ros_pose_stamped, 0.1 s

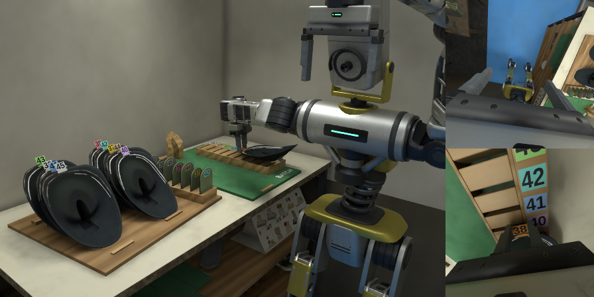R -290 -630 71, 0 11 -99, -100 -1 0, 31. L 395 84 531, 0 0 -100, 0 -100 0, 110. Base. Camera 1068 374 628, -73 -60 -31, -64 77 1
right_pose: {position: {x: -0.2899, y: -0.6295, z: 0.0714}, orientation: {x: -0.710, y: 0.702, z: 0.039, w: 0.042}}
right_gripper: {position: 0.0309}
left_pose: {position: {x: 0.3947, y: 0.0840, z: 0.5313}, orientation: {x: 1.000, y: 0.000, z: 0.000, w: 0.001}}
left_gripper: {position: 0.1100}
base: {forward: 0.0000, left: 0.0000, turn_left: 0.000}

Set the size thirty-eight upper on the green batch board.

right_pose: {position: {x: -0.2904, y: -0.6327, z: 0.0664}, orientation: {x: -0.710, y: 0.702, z: 0.039, w: 0.042}}
right_gripper: {position: 0.0002}
left_pose: {position: {x: 0.3948, y: 0.0842, z: 0.5312}, orientation: {x: 1.000, y: 0.000, z: 0.000, w: 0.001}}
